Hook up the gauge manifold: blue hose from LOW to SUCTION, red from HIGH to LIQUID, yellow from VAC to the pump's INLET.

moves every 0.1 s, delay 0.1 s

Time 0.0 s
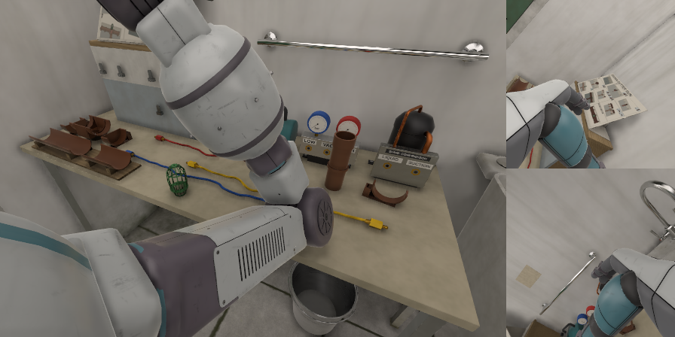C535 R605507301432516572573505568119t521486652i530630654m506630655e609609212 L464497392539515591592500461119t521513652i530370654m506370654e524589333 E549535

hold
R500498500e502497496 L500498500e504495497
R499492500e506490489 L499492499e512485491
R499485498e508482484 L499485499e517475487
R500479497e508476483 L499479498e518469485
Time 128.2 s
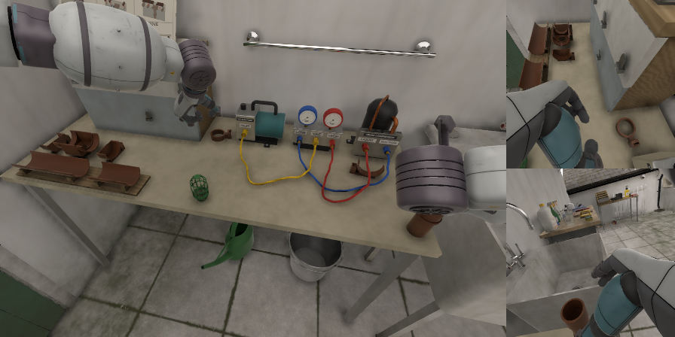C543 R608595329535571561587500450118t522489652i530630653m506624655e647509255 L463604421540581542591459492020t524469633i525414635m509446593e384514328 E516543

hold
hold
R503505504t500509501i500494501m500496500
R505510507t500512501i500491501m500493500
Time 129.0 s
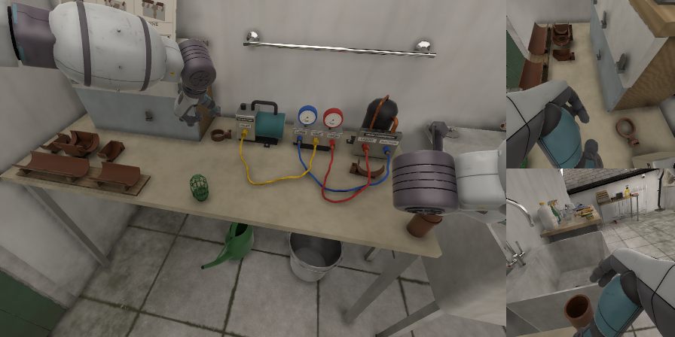C543 R611601333536570561587500450094t522503653i530616654m506618654e647512257 L463604421540581542591459492020t524469633i525414635m509446593e384514328 E516543

R505511509t500505500i500494500m500490500
R505510509t500504500i500495500m500495500
R505510508t500501500i500498500m501500500
R505509507t500510500i500492500m500498500
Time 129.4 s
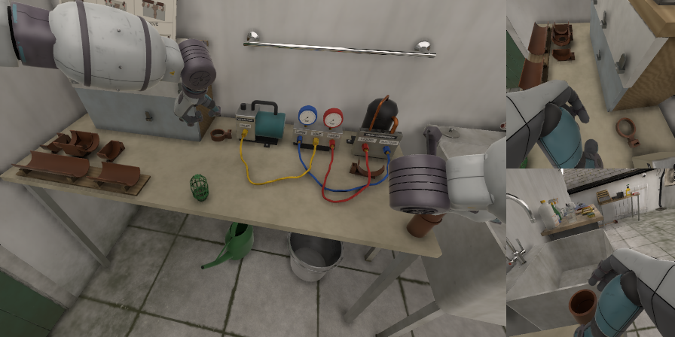C543 R613605337536570562587500450078t521509653i530607654m506608654e646514260 L463604421540581542591459492020t524469633i525414635m509446593e384514328 E516543

R504508506t500499500i500499500m500498500
R504506506t500504500i500496500
R502504504t500497500i500503500
hold
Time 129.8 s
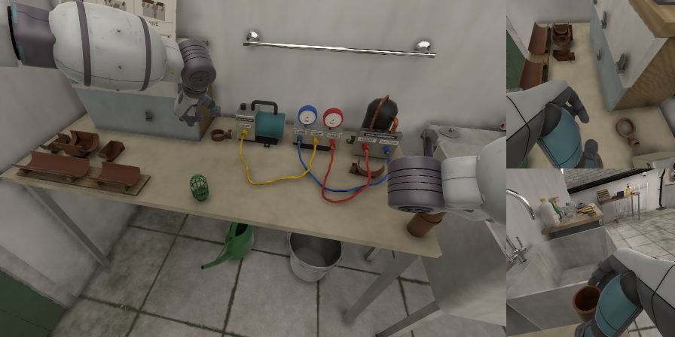C543 R615608340536570561587500450073t521512653i530604654m506606654e645515261 L463604421540581542591459492020t524469633i525414635m509446593e384514328 E516543

Ri500502500
hold
Rt500501500i500498500m500498500
Rt500504500i500495500m500495500
Ri500495500
Rt500504500i500495500m500495500
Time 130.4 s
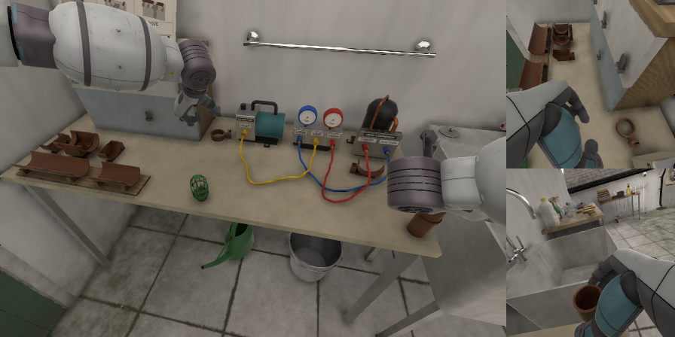C543 R615609340536570562587500450073t521511653i530605654m506605654e645516261 L463604421540581542591459492020t524469633i525414635m509446593e384514328 E516543

Rt500504500i500495500m500495500
Ri500495500m500495500
Rt500504500i500495500m500495500
Rt500504500i500495500m500495500
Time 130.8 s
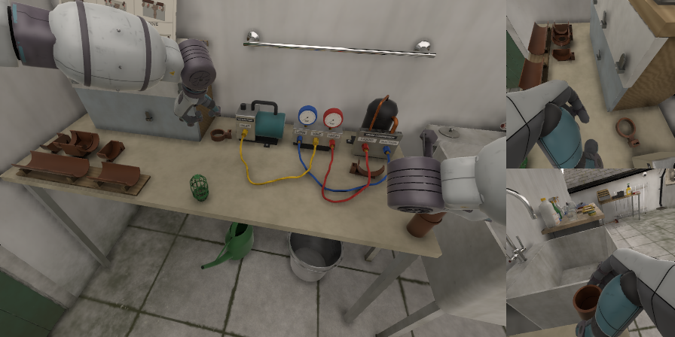C543 R615609340536570562587500450062t522516653i530598655m506599654e645516261 L463604421540581542591459492020t524469633i525414635m509446593e384514328 E516543

Rt500504500i500495500m500495500
Rt500504500i500495500m500495500
Rt500499500i500501500m500495500
Ri500501500m500499500
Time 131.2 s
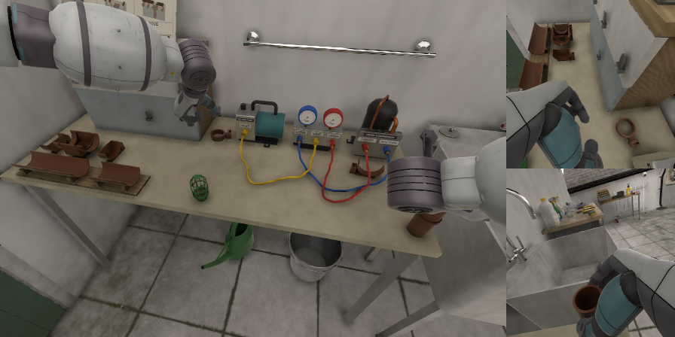C543 R615609340536570562587500450052t522520654i530592655m506592654e645516261 L463604421540581542591459492020t524469633i525414635m509446593e384514328 E516543

Rt500507499i500496499
Rt501514498i500491499m500498499
Rt501519497i500489498m500495498
R500497500499499500500t501516497
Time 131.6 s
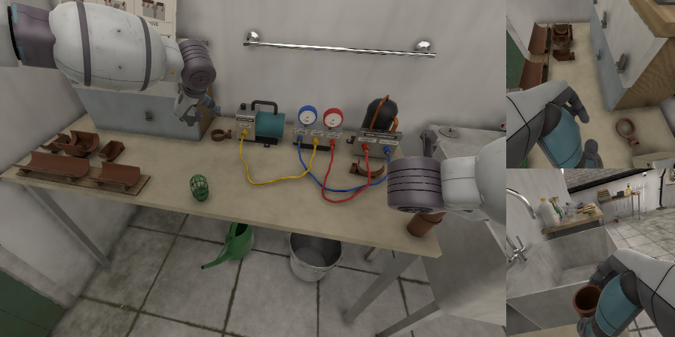C543 R615609340536570562587500450050t521521653i530592654m506592654e645516261 L463604421540581542591459492020t524469633i525414635m509446593e384514328 E516543

R500493499t501517498i500488498m500493499
R500486499m500494499
R499483500
R499487500
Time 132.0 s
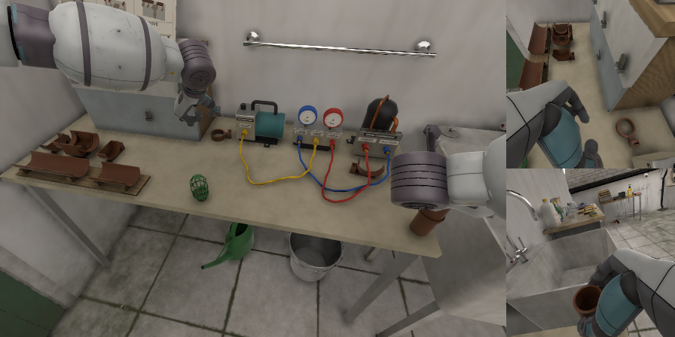C543 R615605340535571561587499451049t521521653i530591654m506591654e646514260 L463604421540581542591459492020t524469633i525414635m509446593e384514328 E516543

hold
hold
hold
hold
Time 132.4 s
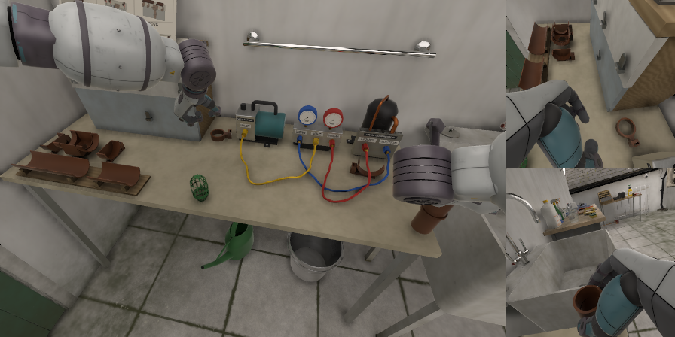C543 R615603340535571561587499451049t521522653i530591654m505591654e646513259 L463604421540581542591459492020t524469633i525414635m509446593e384514328 E516543

R492493509
R483486520
R475480530e480489525
R470479535e474487530
